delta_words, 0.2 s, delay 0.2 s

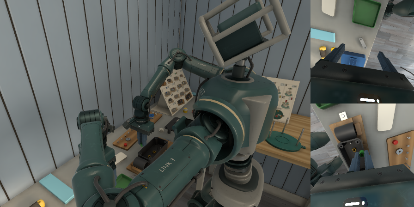R -58 543 704, 0 100 0, -83 0 56, 14. L -173 466 426, 1 100 0, 85 0 -53, 99. Base. Camera 1494, 0 43 90, 100 -1 0

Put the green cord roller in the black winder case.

R right 18 down 31 near 41 ccw 1 close 14 L right 0
